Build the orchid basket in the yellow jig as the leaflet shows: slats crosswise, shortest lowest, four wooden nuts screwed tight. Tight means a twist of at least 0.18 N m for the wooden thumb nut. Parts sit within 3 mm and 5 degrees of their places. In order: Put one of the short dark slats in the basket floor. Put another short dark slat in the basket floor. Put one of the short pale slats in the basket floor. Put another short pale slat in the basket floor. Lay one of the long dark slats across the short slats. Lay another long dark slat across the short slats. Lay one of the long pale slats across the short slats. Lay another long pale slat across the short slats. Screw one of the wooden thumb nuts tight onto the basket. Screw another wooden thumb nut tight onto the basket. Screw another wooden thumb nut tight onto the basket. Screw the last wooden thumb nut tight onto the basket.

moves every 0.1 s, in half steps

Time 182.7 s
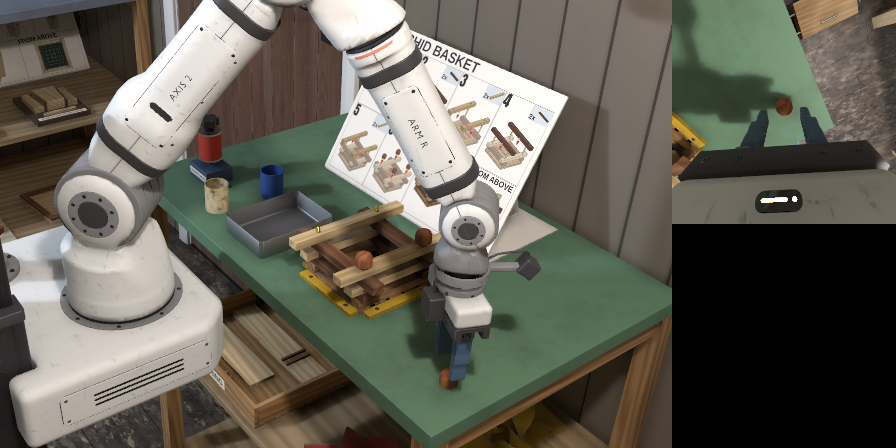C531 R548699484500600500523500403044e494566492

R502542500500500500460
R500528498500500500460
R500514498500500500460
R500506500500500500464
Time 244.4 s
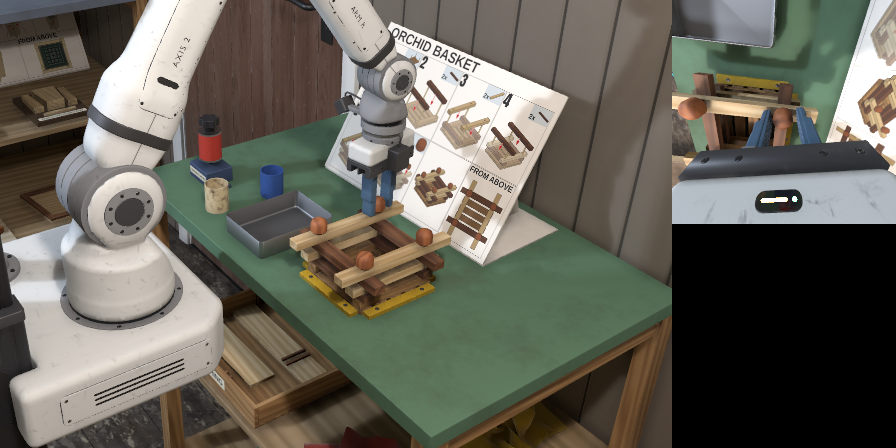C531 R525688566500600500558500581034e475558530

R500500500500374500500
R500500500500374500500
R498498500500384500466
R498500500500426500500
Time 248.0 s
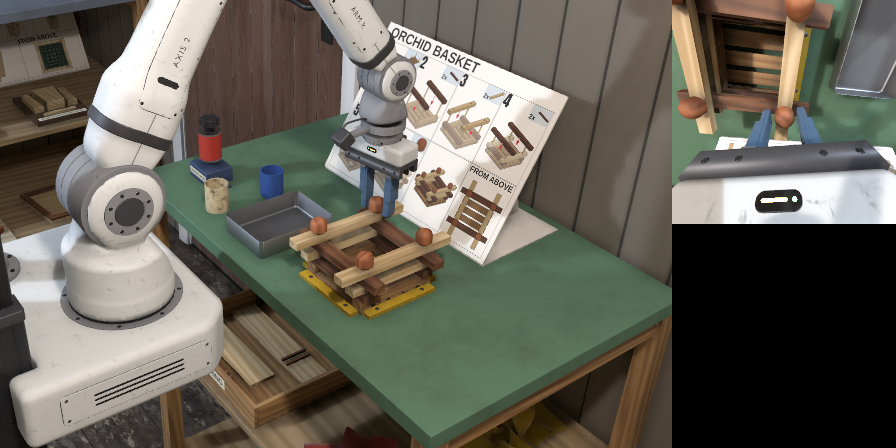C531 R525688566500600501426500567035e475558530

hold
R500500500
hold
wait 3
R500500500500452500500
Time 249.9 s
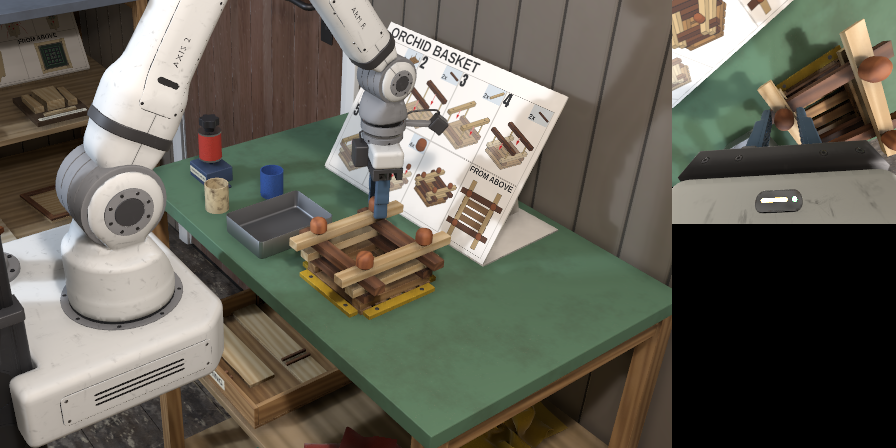C531 R525688566500600501526501403034e475559530

R498500500500382500500
R500500500500382500500
R500500500500382500500
R500498500500382500500
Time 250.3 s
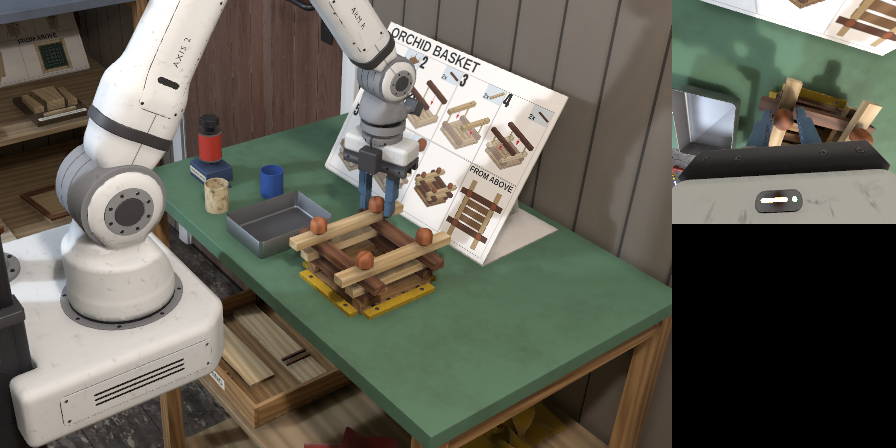C531 R525688566500600501589500455034e475559530

R500498500500390500466
R500500500500428500500
hold
hold
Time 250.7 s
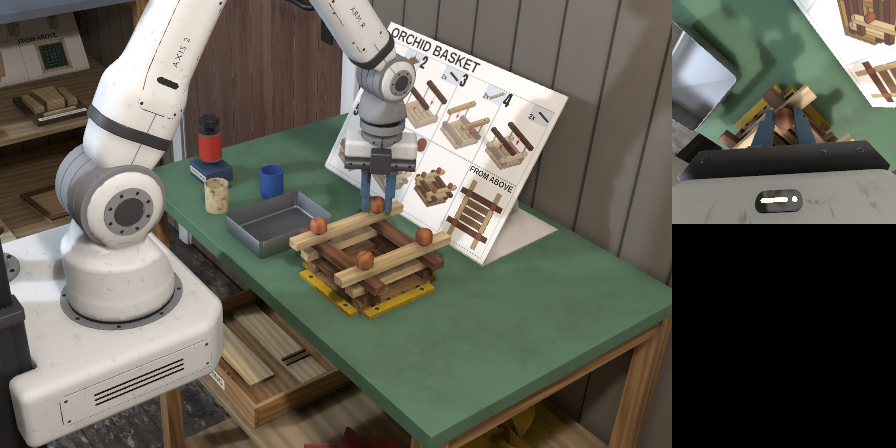C531 R525688566500600500600500496025e475559530

R502500500500508500500
R502500500500544500500
R502500500500586500500
R502500500498610500500
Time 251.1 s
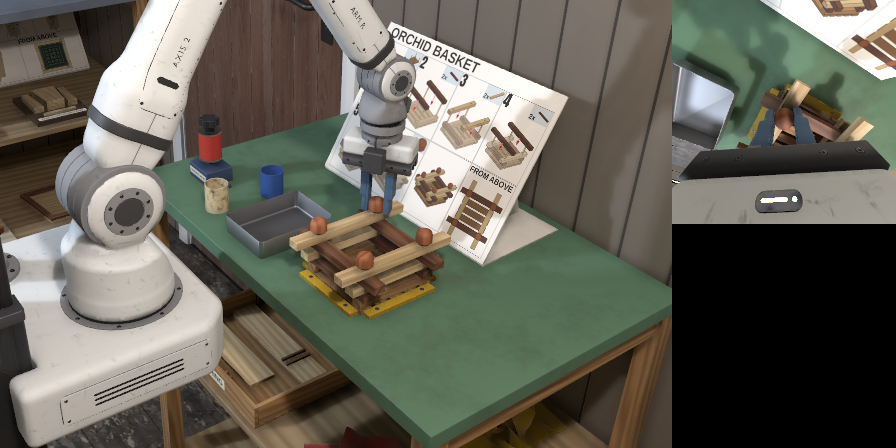C531 R525688566500600501591500458025e475559530

R502500500498614500500
R502500500500614498500
R500500500500614498500
R500500500500612498500
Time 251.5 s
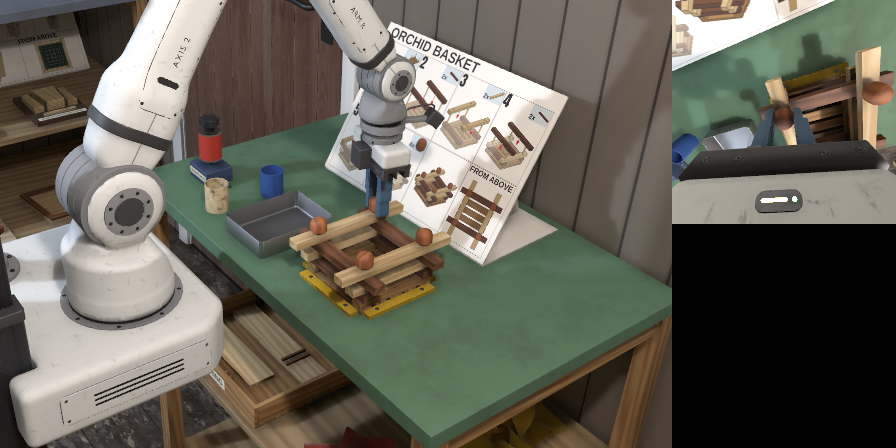C531 R525688566500600500531500405025e475559530

R500500500500612500500
R500500500500612500500
R500500500500612500500
R500500502500612500500
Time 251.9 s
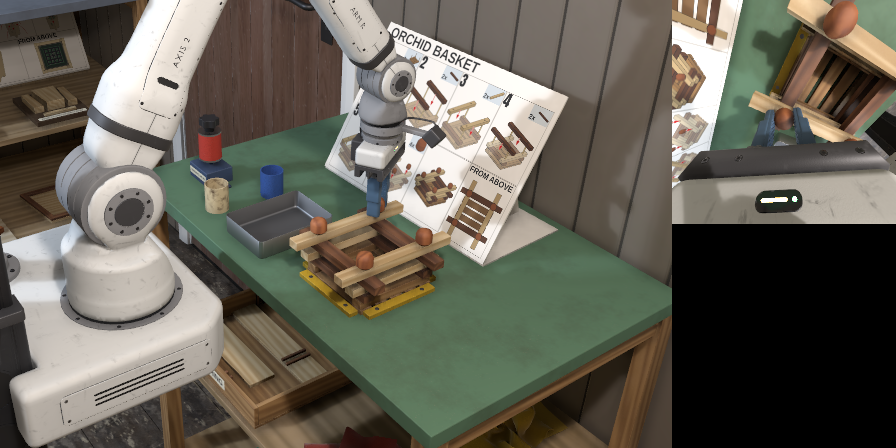C531 R525688565500600500453500412025e475558530

R500500502500610500500
R500500502500602500500
R500500502500594500500
R502500502500580500500
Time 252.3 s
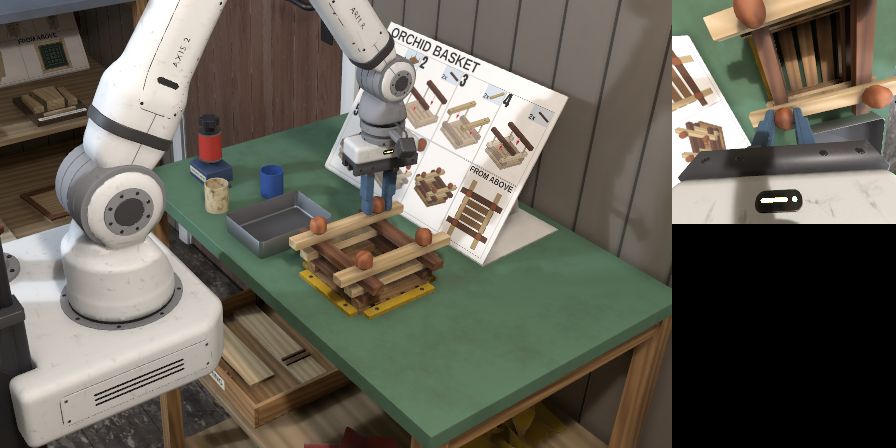C531 R525688565500600500407500463025e475559530

R502500502500568500500
R502500502500554500500
R502500502500542498500
R502500500500526498500
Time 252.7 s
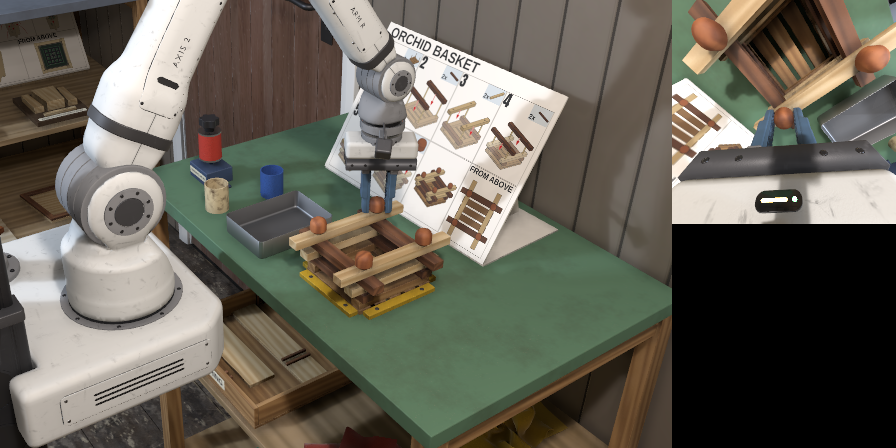C531 R525688566500600500400500496026e475559530

hold
R502500500500502500500
hold
R502500500500504500500
R502500500500522500500
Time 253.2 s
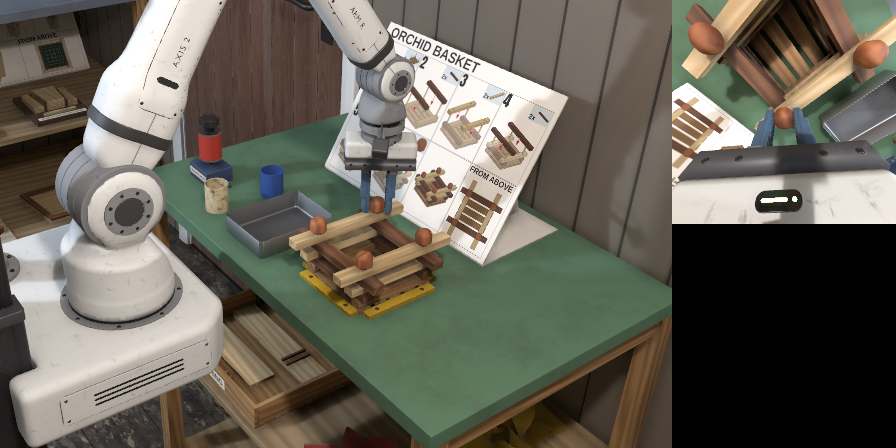C531 R525688566500600500400500499025e475559530

R502500500500538500500
R502500500500532500500
hold
hold
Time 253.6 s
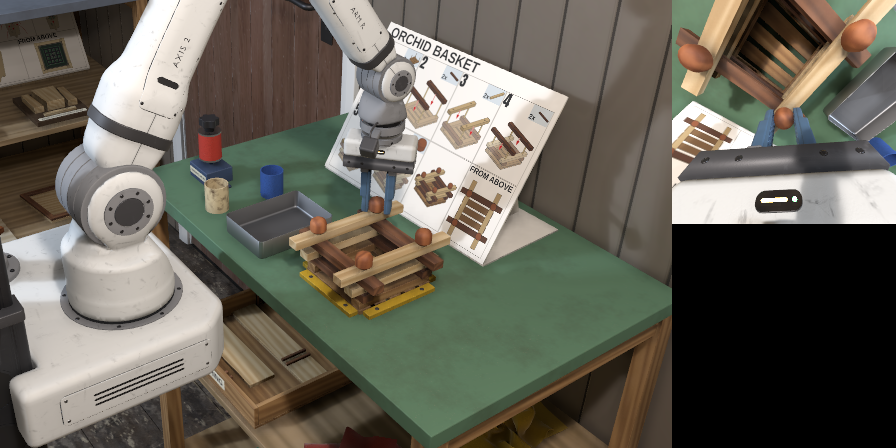C531 R525688566500600500402500519025e475559530

hold
R502500500500498500519
hold
hold
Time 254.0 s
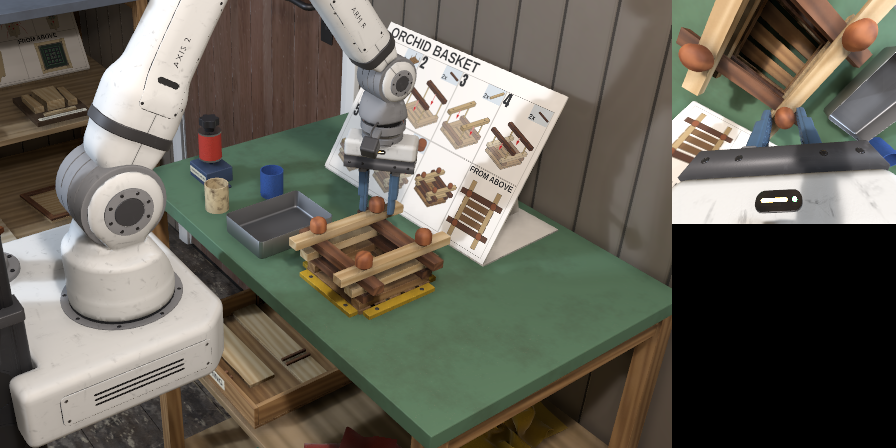C531 R525688566500600500402500519038e475559530

hold
hold
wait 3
R500478500
R500454500500500500513
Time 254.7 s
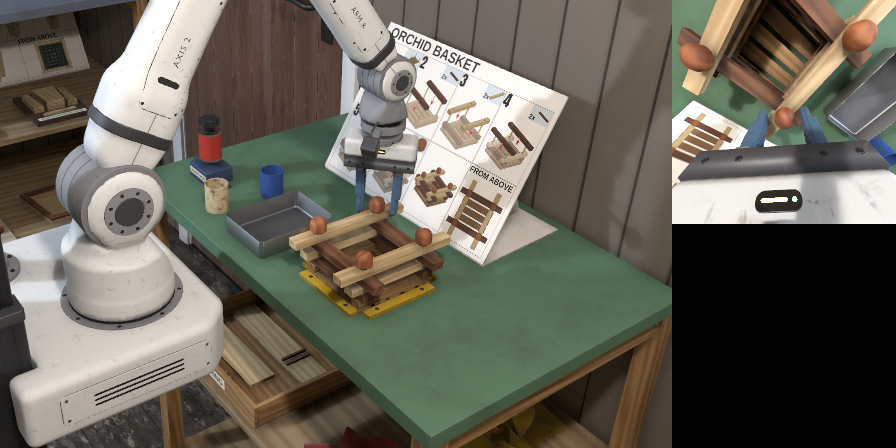C531 R525687566500600500402500518044e475558530

R500432500
R498422500500500500528
R500418500
R500420498500500500525
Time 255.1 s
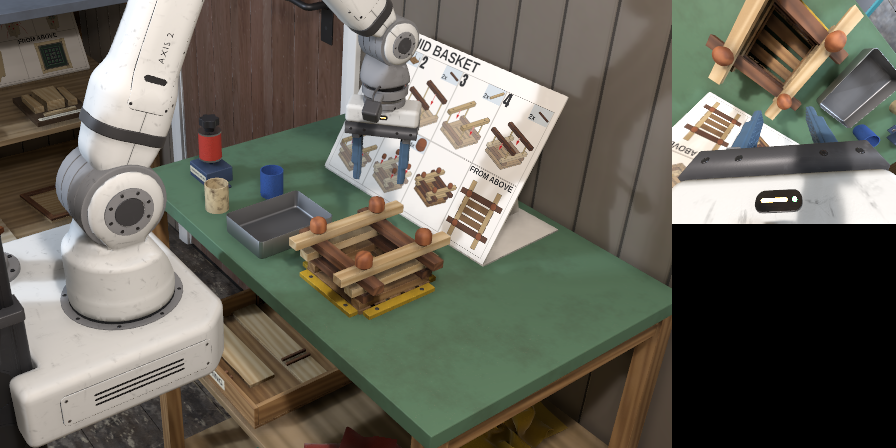C531 R525674566500600500402500518059e466553524

R500434498
R500450500
R500472502
hold
